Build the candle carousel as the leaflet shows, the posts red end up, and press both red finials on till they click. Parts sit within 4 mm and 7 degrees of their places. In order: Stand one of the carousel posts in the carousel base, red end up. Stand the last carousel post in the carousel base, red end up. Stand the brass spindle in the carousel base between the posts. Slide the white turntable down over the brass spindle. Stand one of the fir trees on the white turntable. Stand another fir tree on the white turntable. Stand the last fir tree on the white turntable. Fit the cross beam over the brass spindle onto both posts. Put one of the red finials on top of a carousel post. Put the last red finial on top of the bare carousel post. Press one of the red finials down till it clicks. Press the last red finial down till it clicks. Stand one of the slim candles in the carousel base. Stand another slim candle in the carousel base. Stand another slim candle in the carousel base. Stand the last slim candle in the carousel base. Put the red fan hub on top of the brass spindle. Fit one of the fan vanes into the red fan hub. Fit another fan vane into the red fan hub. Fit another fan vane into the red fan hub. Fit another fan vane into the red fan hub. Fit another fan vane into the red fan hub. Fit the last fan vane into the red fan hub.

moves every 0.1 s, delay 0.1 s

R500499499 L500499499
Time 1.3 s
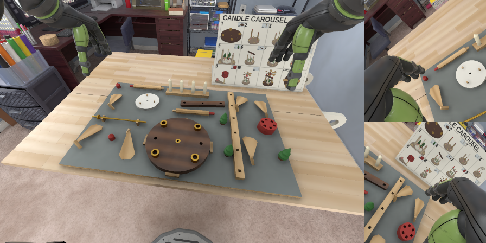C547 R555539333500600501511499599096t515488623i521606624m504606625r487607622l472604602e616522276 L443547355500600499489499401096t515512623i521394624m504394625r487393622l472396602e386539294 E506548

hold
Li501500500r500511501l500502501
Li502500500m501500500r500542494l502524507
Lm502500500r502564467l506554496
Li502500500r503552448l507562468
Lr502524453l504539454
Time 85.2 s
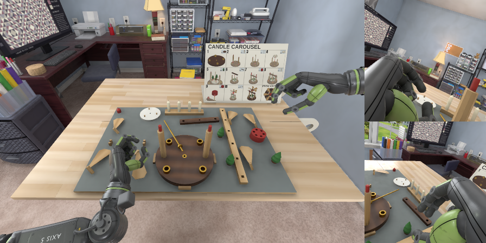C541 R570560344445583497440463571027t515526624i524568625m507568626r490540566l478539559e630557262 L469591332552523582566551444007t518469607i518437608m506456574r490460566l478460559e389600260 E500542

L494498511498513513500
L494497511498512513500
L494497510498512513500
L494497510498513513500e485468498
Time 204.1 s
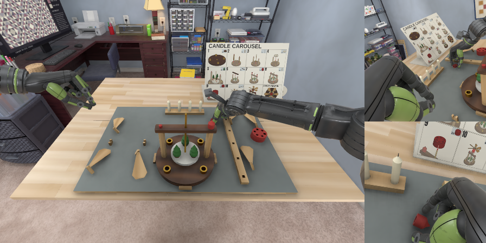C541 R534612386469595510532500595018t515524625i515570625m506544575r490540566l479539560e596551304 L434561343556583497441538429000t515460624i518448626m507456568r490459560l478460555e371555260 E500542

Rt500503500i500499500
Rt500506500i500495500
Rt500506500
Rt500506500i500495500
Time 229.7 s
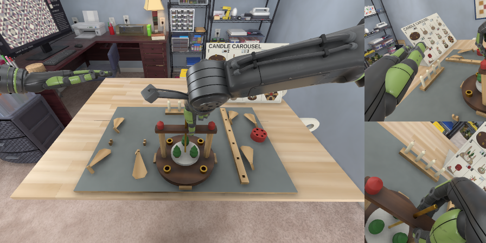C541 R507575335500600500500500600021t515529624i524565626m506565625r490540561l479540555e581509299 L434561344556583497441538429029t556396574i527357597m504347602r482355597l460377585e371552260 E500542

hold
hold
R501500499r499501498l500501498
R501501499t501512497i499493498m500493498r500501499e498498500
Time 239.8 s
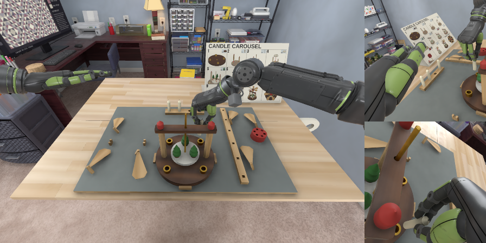C541 R517587353500600500405500531006t515535624i524555625m507556625r490543556l478542551e600541301 L434561343556583497441538429029t556396574i527357597m504347602r482355597l460377585e371552260 E500542

R502508493
R501504497500499500500
R501500499
hold
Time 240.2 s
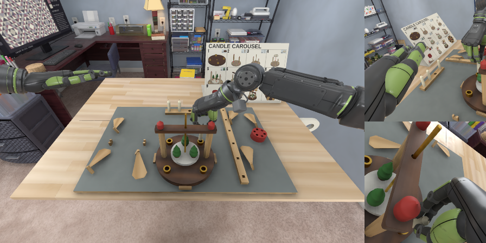C541 R517589350500600500403500526006t515535624i524555625m507556625r490543556l478542551e601543300 L434561343556583497441538429029t556396574i527357597m504347602r482355597l460377585e371552260 E500542

R501499499
R501500499500500499500
R500503500501500497500
R500504500502500496500
R500503500501500497500
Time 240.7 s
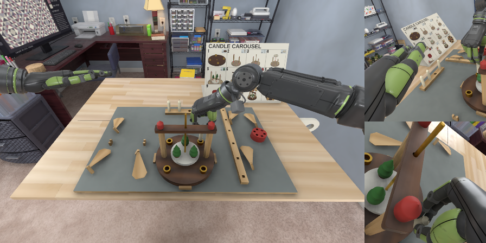C541 R517591350503600501403503526006t515535624i524555625m507556625r490543556l478542551e600543301 L434561343556583497441538429029t556396574i527357597m504347602r482355597l460377585e371552260 E500542

R500502499501500498500
hold
hold
hold
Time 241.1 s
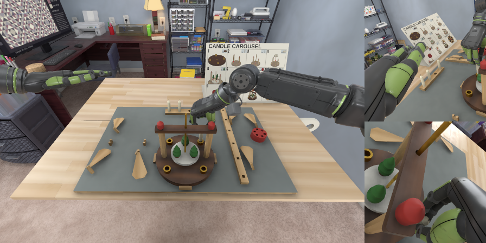C541 R517592351506600502404505526006t515535624i524555625m507556625r490543556l478542551e599542302 L434561343556583497441538429029t556396574i527357597m504347602r482355597l460377585e371552260 E500542

R501500499
R501502499
R501503498
R501503498
R502504499
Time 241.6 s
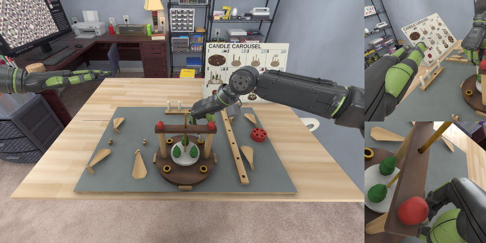C541 R517593350506600502404505526006t515535624i524555625m507556625r490543556l478542551e599543302 L434561343556583497441538429029t556396574i527357597m504347602r482355597l460377585e371552260 E500542

R502505499
R501506499t500511496i499496499m499494497
R501506499
hold
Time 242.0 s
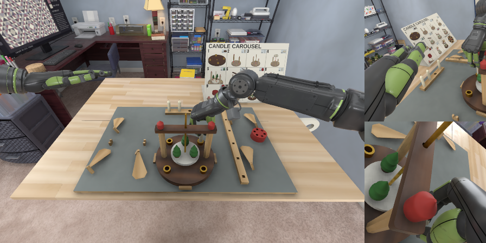C541 R517596350506600502404505526006t515535624i524555625m507556625r490543556l478542551e600544302 L434561343556583497441538429029t556396574i527357597m504347602r482355597l460377585e371552260 E500542

R501500499
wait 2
Rt500505499i499498500m500497499
Rt500501500i500501500m500500501
Rt500498500i500502500m500502500
Rt500496500i500504500m500504500
Rt500492500i501511500m500510499r500499502l500499501
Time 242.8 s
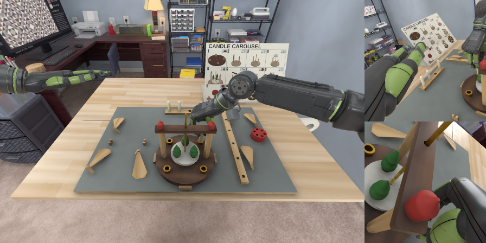C541 R517596351506600502404505526009t515533624i524557626m506557626r490543556l478542551e600544302 L434561344556583497441538429029t556396574i527357597m504347602r482355597l460377585e371552260 E500542

Rt500492500i500510499r500498506l501497503
Rt500497500i499506500m500506500r500499505l500499504
Ri499501500m500501500r500499503l500499503
Rr500500502l500499505
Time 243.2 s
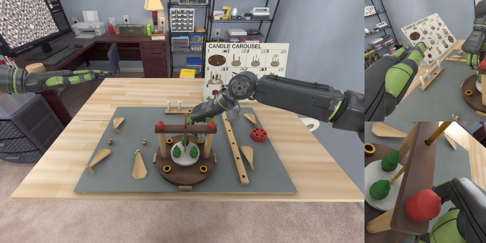C541 R517596350506600502404505526025t515527624i524567625m506566625r490541561l478540554e600544302 L434561343556583497441538429029t556396574i527357597m504347602r482355597l460377585e371552260 E500542

Rr500500502
Rr500500502l501500504
Rr500500502l501500502
Rr500500502
Rr500500502
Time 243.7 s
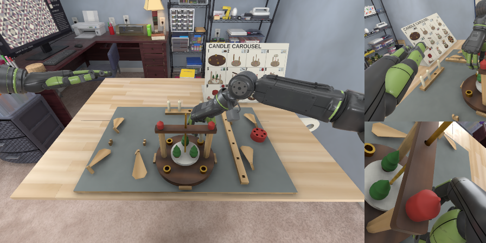C541 R517596351506600502404505526023t515528624i524566625m506566625r490541564l479539559e600544302 L434561343556583497441538429029t556396574i527357597m504347602r482355597l460377585e371552260 E500542

Rr500500502
Lt510507504i499504505m501502502r500502502
Lt523531520i499511512m501510510r501520515l501508508
Lt515561538i498526522m502524517r504571519l506540520
Lt482585545i498528520m502534517r507598486l515575503
Lt443587532m501535513r507579452l517573469
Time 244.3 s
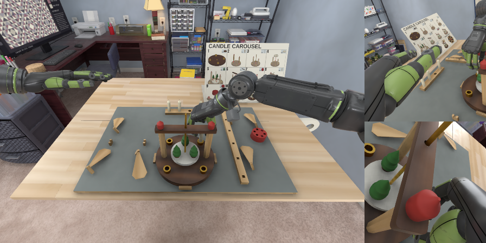C541 R517596351506600502404505526023t515528624i524566625m506566625r490541566l479539559e600544302 L434561343556583497441538429045t576423592i526368609m505357612r484381615l462389595e371552260 E500542

Lt444560513i499510505r504536451l506544459
Lt467528501i499508504m500512503l506511470
Lt491512497m500504501r500500493l504500493
Lt495505498l502499496
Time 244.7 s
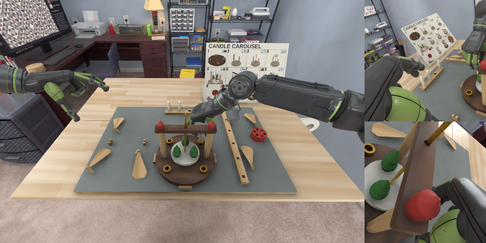C541 R517596351506600502404505526023t515528624i524566625m506566625r490541566l479539559e600544302 L434561343556583497441538429096t520507625i524390622m506392625r490460568l477462564e371552260 E500542

Lt495498500i500504501m500503500
R502491503 L508503507500498502500t496485501i500516501m500512500
R504480509e494490503 L518509518499495506500i500515501l500500499
R512474510500502502500 L528514528498493509500i500513500m500512500
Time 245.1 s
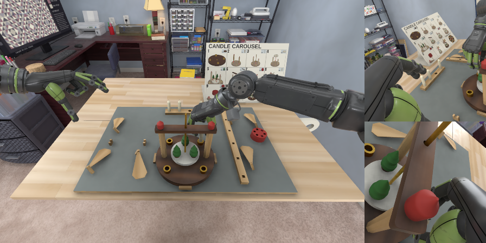C541 R517595351506600502404505526023t515528624i524566625m506566625r490541566l479539559e599544302 L435562345555584498441537428094t515507624i524399625m506397625r490460566l479461560e371552261 E500542

R522474505499505505500 L533517534498491510500t500496500i500512500m500512500
R533475499498508510500 L535518536498490511500i500512500m500512500
R540476493497510513500 L536518536498490511500t500499498i500512500m500512500
R543477489496511514500 L536518536499490511500t500492499i500512500m500512500e528491540
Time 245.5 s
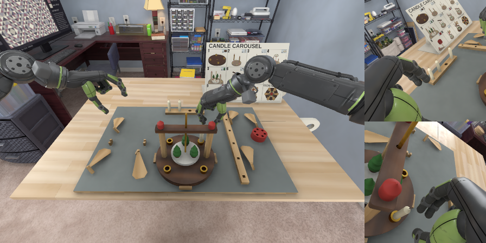C541 R525584354498600500405498532023t515528624i524566625m506566625r490541566l479539559e606541297 L447570359542591500446525420065t515496625i524418625m506414625r490460566l479461560e378551276 E500542

R543477489495512514500 L535518537499490511500t500489500i500512500m500512500e534488540
R543477490496512514500 L534518537498490511500t500489500i500505500m500512500
R543479490496511514500 L534520537498490511500t500489500i500505500m500505500
R542478489495511514500e521504466 L535519538499490511500t500489500i500503500m500505500
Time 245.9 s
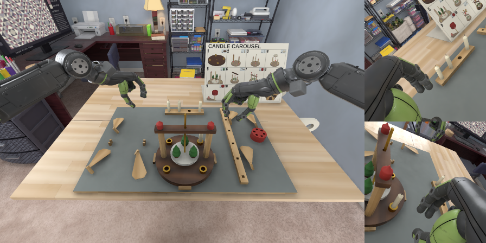C541 R543574350476597497415481549023t515528624i524566625m506566625r490541566l479539559e620545281 L461579376526596502455514412041t515486624i524431625m506428626r490460566l479461560e392548294 E500542

R542478489495511514500e518502466 L534520538498490511500t500489500m500503500
R541478490496510513500e515503468 L532519536498490511500t500498499i500503499m500504499
R538481490496510512500e511503473 L530518533499491510500t500499500i500501500m500502500
R529484491497508510500 L524513527499492508500t500498500i500501500m500501500
